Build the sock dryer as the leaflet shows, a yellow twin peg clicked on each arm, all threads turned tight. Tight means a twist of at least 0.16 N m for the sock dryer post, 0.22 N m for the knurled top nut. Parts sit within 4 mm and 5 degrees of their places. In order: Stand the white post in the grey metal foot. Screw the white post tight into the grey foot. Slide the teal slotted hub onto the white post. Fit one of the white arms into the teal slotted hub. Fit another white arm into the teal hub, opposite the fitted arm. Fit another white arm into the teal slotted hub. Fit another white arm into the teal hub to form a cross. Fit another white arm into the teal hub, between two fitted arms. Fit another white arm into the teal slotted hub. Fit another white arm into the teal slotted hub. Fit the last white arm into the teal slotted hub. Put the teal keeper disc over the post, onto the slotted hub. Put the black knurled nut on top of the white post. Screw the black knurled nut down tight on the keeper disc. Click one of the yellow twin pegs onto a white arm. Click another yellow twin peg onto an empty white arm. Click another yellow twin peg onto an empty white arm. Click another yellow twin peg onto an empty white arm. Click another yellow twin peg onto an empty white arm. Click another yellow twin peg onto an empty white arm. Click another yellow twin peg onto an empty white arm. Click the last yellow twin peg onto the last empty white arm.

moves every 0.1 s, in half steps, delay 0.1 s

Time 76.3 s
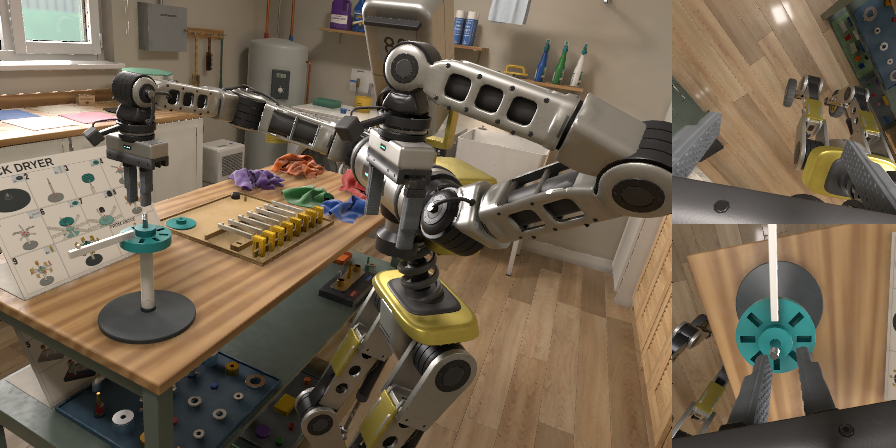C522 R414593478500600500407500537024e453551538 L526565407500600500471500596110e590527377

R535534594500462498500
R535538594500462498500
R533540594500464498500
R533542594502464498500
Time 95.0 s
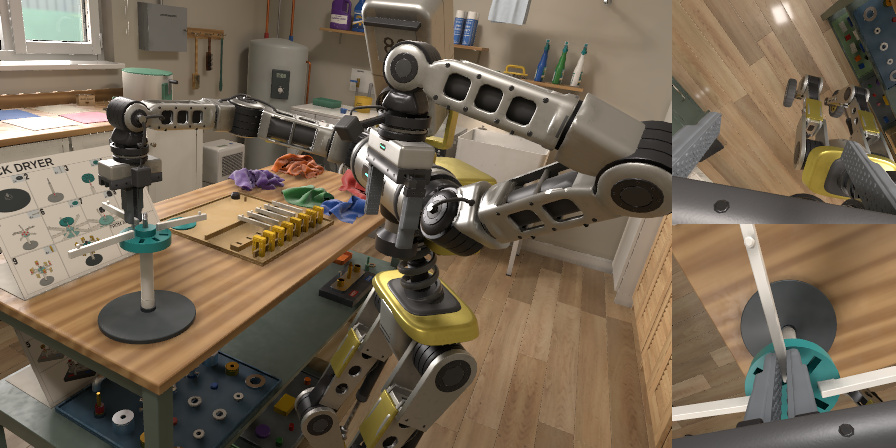C522 R407606482500600500559500581007e452556538 L526565407500600500471500596110e590527377

R500514500
hold
hold
hold
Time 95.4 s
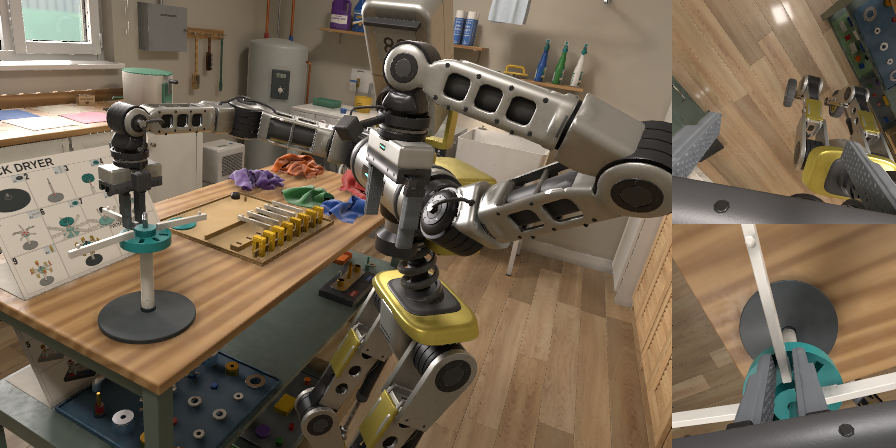C522 R407608482500600500559500581017e452557539 L526565407500600500471500596110e590527377

hold
R500478500
R503458505500500500507
R514460530500498500500
R528478560
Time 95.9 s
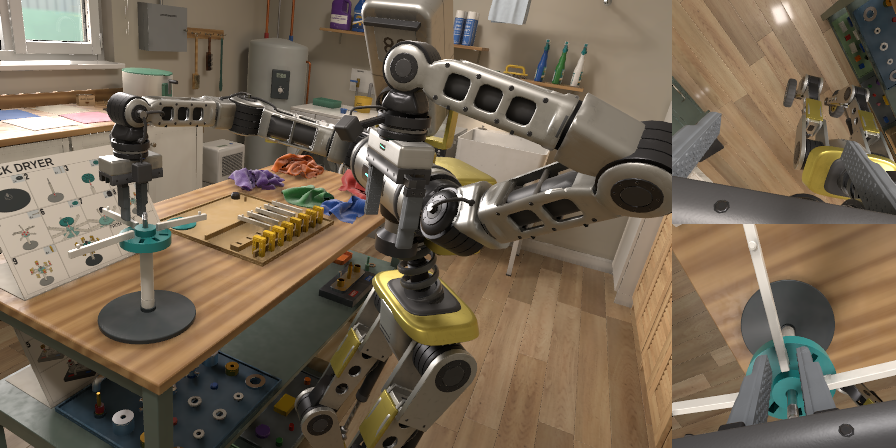C522 R409602484500600500559500581024e452554541 L526565407500600500471500596110e590527377

R537500584500498500500
R540518592500496500500
R541528595500496498500e528506601
R543532595500496498500e535512598
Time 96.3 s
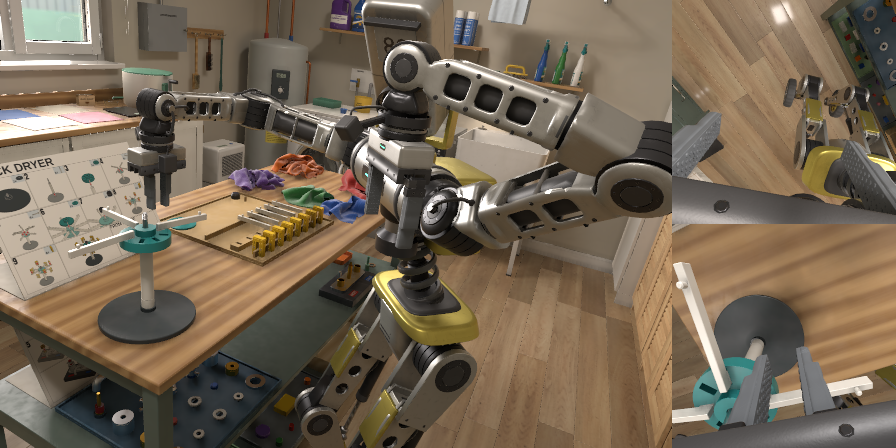C522 R416603501499600500557501582024e455555558 L526565407500600500471500596110e590527377

R544530593e541520595
R544532593500498498500e546522587
R542532593502496498500e553518582
R542530593
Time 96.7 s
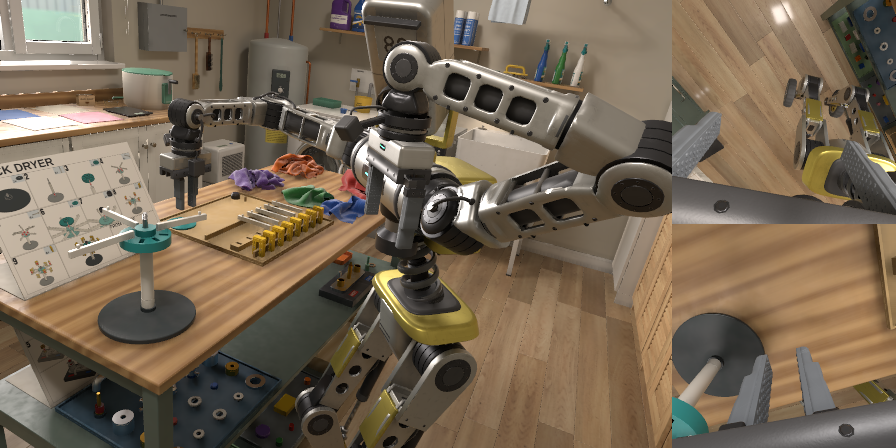C522 R425610521500600500555500583024e464558578 L526565407500600500471500596110e590527377

R542530593500498500500
R544532593500496500500
R544530593
R542530593500496498500
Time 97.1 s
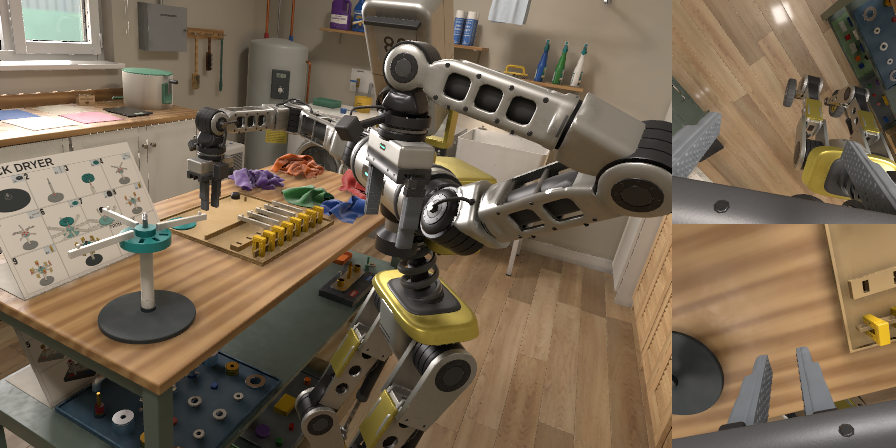C522 R435617541499600500553501585024e479563595 L526565407500600500471500596110e590527377

R542530593
R542532593500498500500
R542532593502496500500
R542530593
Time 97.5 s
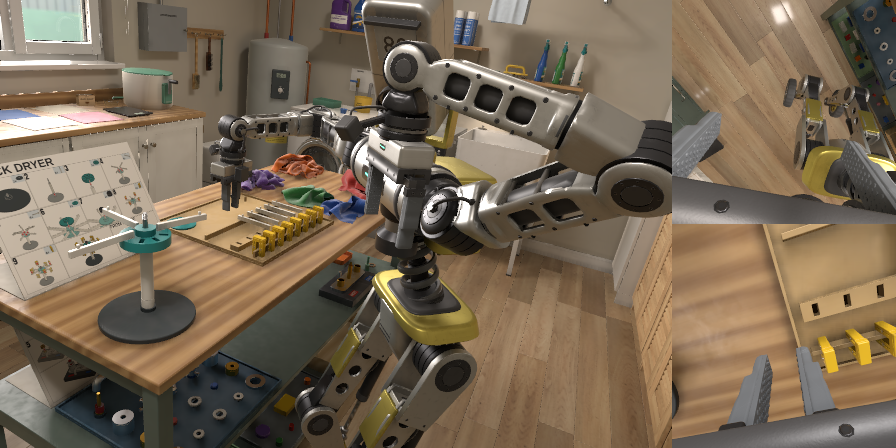C522 R445624563500600500551500586024e502568608 L526565407500600500471500596110e590527377

R542530593500498500500
R542530593500496500500e585516514
R542530593e580516509
R540532592500498500500e572510504
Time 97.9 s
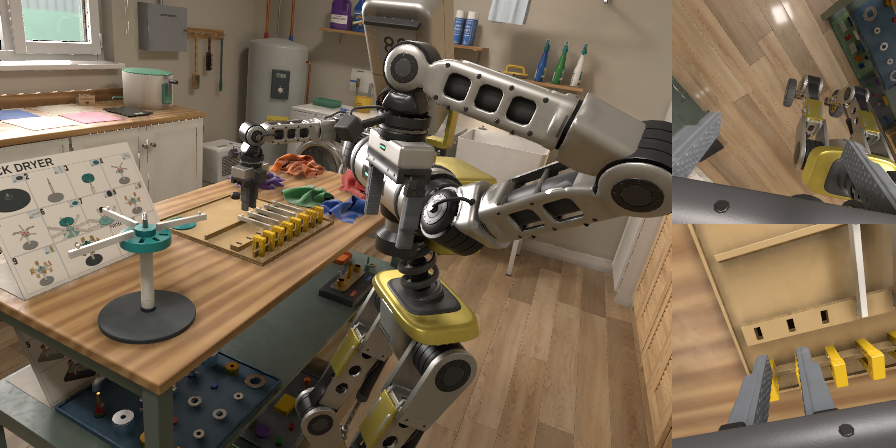C522 R454631583499600500549501587024e521571611 L526565407500600500471500596110e590527377

R540534590500498498500e564506501
R539536584502496498500
R528536562
R517532539
